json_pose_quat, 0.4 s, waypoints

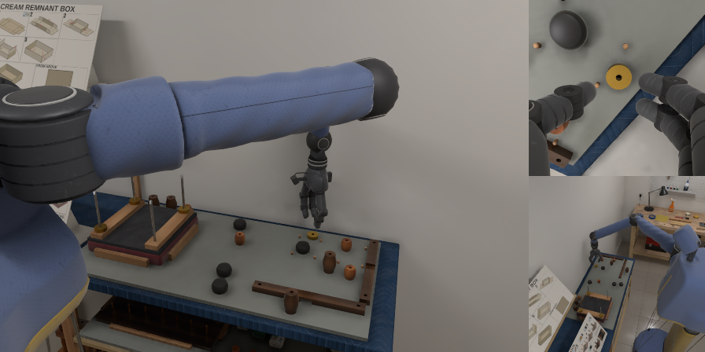R 874 -452 96, -1 0 -100, 84 54 -1, 43, tips 0 -34 177, 15 32 178, -15 32 178. Base. Camera -352 -666 801, 87 27 -41, 30 -95 1
{"arm": {"position": [0.874, -0.452, 0.096], "rotation": [0.003, -0.480, -0.877, 0.001], "gripper": 0.043, "thumb": [0.000, -0.034, 0.177], "index": [0.015, 0.032, 0.178], "middle": [-0.015, 0.032, 0.178]}, "base": [0.000, 0.000, 0.000]}

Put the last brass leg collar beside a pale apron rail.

{"arm": {"position": [0.877, -0.452, 0.036], "rotation": [0.000, -0.499, -0.867, 0.001], "thumb": [0.000, -0.034, 0.176], "middle": [-0.015, 0.033, 0.178]}, "base": [0.000, 0.000, 0.001]}
